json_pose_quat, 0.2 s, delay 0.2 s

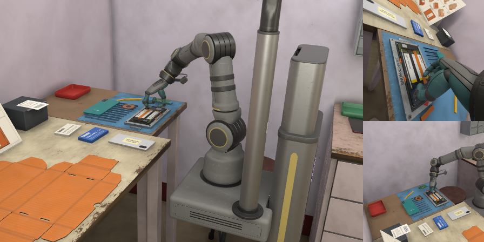R 386 -166 24, -2 2 -100, 79 61 0, 12, tips 14 21 90, 15 55 91, 5 37 61. Base. Camera -214 1134 581, 32 -86 -39, -93 -36 3
{"arm": {"position": [0.386, -0.166, 0.024], "rotation": [0.015, -0.439, -0.898, -0.005], "gripper": 0.012, "thumb": [0.014, 0.021, 0.090], "index": [0.015, 0.055, 0.091], "middle": [0.005, 0.037, 0.061]}, "base": [0.000, 0.000, 0.000]}

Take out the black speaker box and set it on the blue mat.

{"arm": {"position": [0.380, -0.125, 0.025], "rotation": [0.019, -0.274, -0.961, -0.007], "thumb": [0.015, 0.022, 0.090], "index": [0.014, 0.055, 0.091], "middle": [0.005, 0.037, 0.062]}}
